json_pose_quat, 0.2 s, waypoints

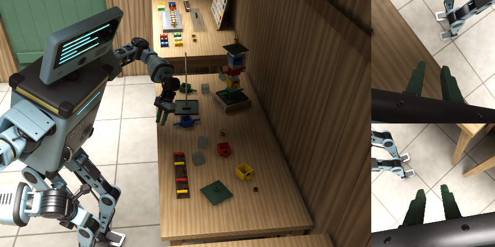R 351 -393 975, 5 44 -90, 99 -14 -1, 27. L 311 336 855, -17 -37 -91, -91 42 0, 27. Base. Camera 928 -985 1968, -27 74 -61, 94 33 -1
{"right": {"position": [0.351, -0.393, 0.975], "rotation": [0.152, -0.734, -0.640, -0.169], "gripper": 0.027}, "left": {"position": [0.311, 0.336, 0.855], "rotation": [0.176, 0.525, -0.825, 0.113], "gripper": 0.027}, "base": [0.000, 0.000, 0.000]}

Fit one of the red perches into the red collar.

{"right": {"position": [0.351, -0.394, 0.975]}, "left": {"position": [0.352, 0.304, 0.857], "rotation": [0.186, 0.444, -0.871, 0.096]}}
